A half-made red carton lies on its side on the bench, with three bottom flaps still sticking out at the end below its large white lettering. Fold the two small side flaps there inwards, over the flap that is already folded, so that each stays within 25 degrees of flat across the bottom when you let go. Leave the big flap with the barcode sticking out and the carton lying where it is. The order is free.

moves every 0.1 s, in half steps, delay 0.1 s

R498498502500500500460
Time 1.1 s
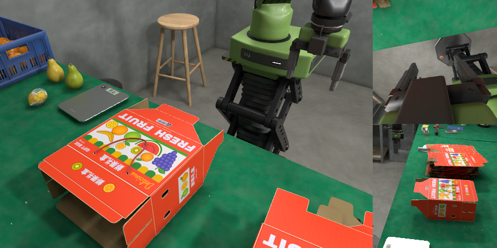C537 R575589411500600500419500559094e573486459

R486506500500500500460
R463518496500500502460
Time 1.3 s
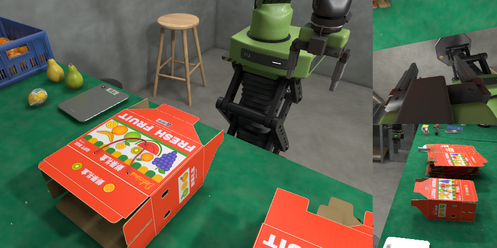C537 R574590411500600500419500559092e573486458

R442532491499500504460
R427540487499500506460
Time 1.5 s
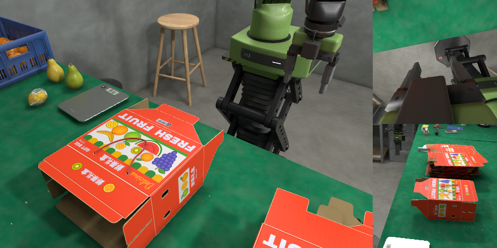C537 R570592410499600500419499559070e572487457

R419544486499500508460
R417546484498500510460
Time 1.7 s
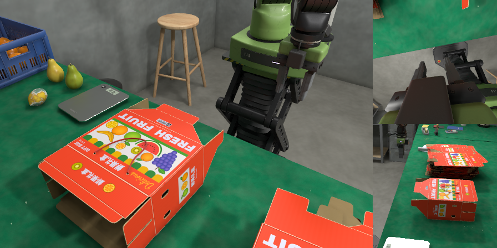C537 R559599407496600500419496559034e569492451

R415548485498500514466
R417546484499500518500
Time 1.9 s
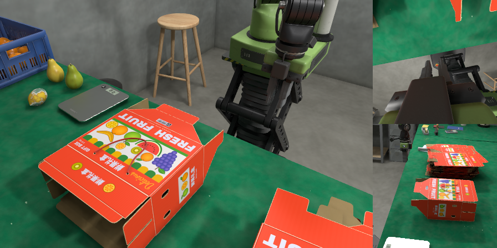C537 R552603406492600500420494559012e567494449

R425542485497498521500
R436536490497498521500
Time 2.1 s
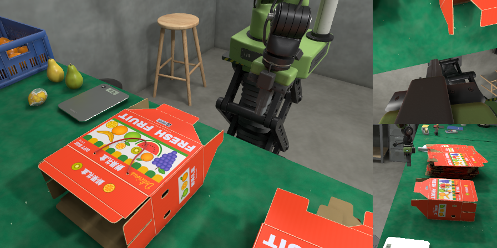C537 R541609403483599499420487559000e566500442

R459520494498500516500
R484506498
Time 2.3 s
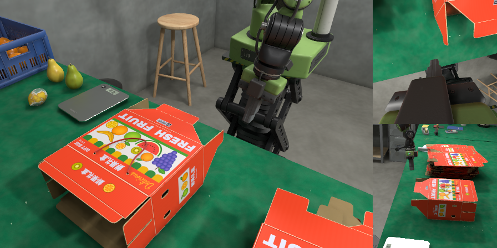C537 R536612402477597499421482559000e566503440

R498498502498500502500
hold
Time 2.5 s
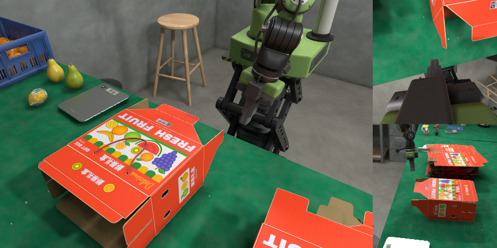C537 R536613402476597499421481559000e566504439

hold
hold
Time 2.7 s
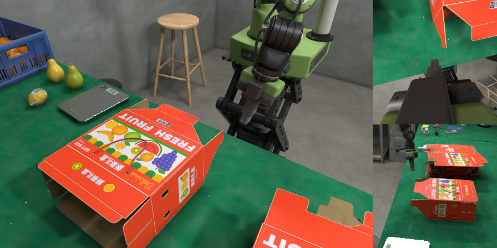C537 R536612402476597499421481559000e566504440

hold
R499496504
hold
R501496504
hold
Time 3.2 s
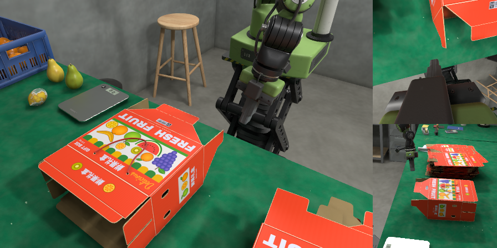C537 R536612403476597498421481559000e566503440

hold
R490518498499500504500
R479538493498500510500
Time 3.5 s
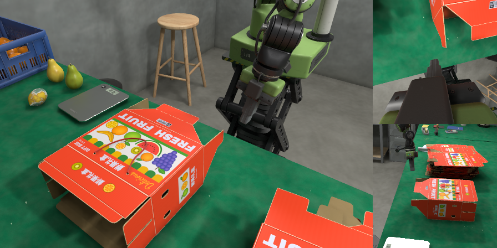C537 R536612402476597498421481559000e566505439

R470548490496500513500
R467550493496500513500
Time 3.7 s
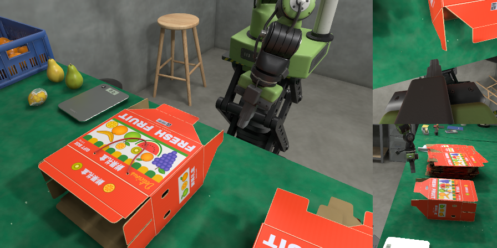C537 R534616402472596498422479559000e567507437

R464546499496500513500
R460538506496500513500
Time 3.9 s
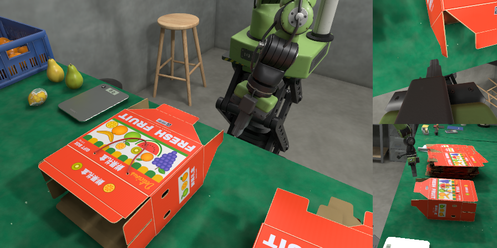C537 R530622400468595497423476559000e567512434

R454522517496500517500
R447508526497500523500
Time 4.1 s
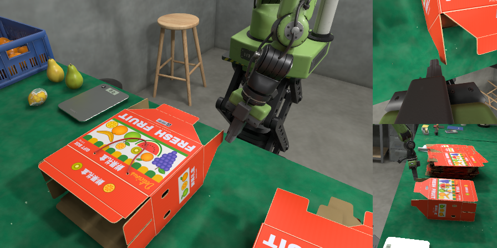C537 R524628401462592495425472560000e566518431

R447502524496498529500
R450502516495498535500
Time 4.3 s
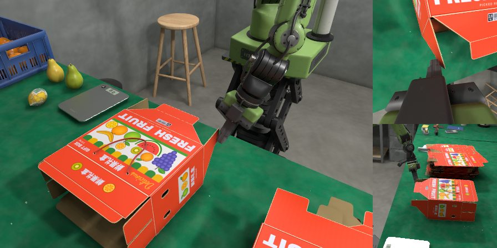C537 R518629404453588494428466560000e568521429

R451502507496500537500
R454500501495500535500
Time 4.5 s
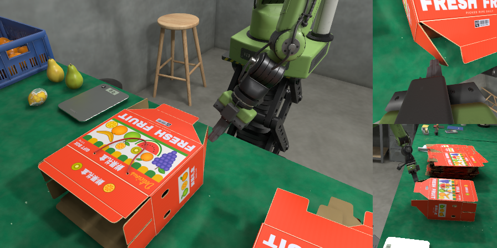C537 R513629405442581493433457560000e572526427

R455500497495500535500
R458500492495500535500
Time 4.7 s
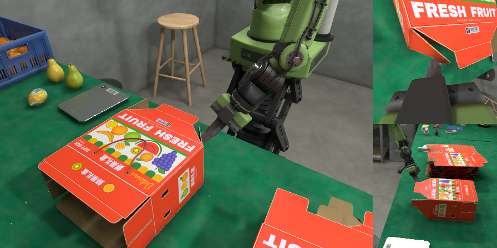C537 R509629405434575492437451561000e574529426

R459500486496500537500
R463500483495500535500
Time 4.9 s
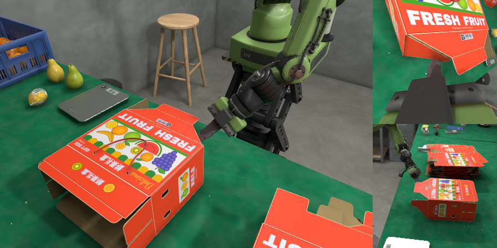C537 R503630403423563490446443562000e578541424

R471500482495500535500
R478498485495500533500
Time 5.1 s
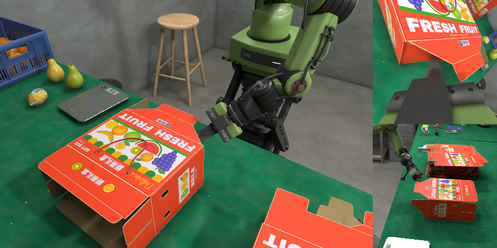C537 R499630401415552490454437563000e581550423

R489498492497500521500
hold
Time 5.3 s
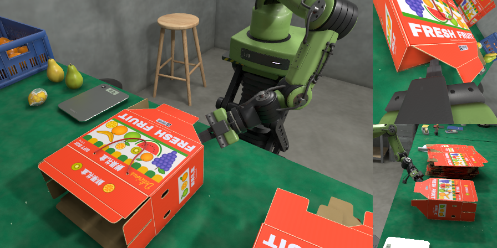C537 R497630399411543489460434564000e582555424

hold
hold
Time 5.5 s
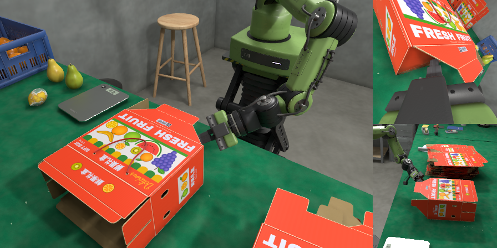C537 R497630399409540489463433564000e583557424

hold
R525496516500500490500
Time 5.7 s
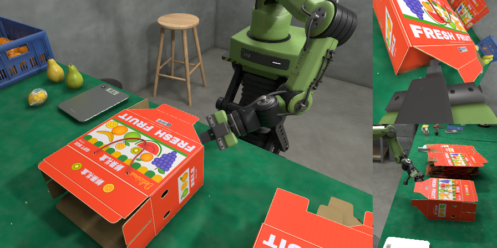C537 R497630399409540489462433564000e583557424

R549494531501500480500
R557490540502498473500e515424506
